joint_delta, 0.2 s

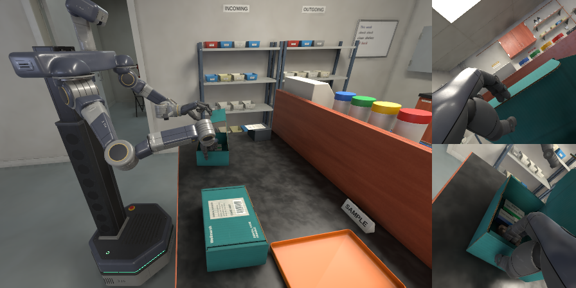R joints 35 54 -60 65 86 -81 -71, 538 -119 873, 1 13 -99, 5 99 13, 4, tips 15 37 124, 23 55 125, 7 56 125, -10 42 56, -22 41 51. L joints 26 48 -95 108 -41 -80 82, 539 14 1027, 81 -1 -59, -59 1 -81, 32, tips 15 -24 124, 24 -70 125, 8 -72 125, -10 -40 65, -22 -40 58. Torso joints 580. Base. Camera 594 -939 1337, -1 90 -44, 100 1 -2

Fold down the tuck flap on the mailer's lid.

R500500500499500501499496t504529486i498485494m498485492r500500500l500500500 L489509521532519476466499t500500500i500501500m499502500r500500500l501500501 B500500500
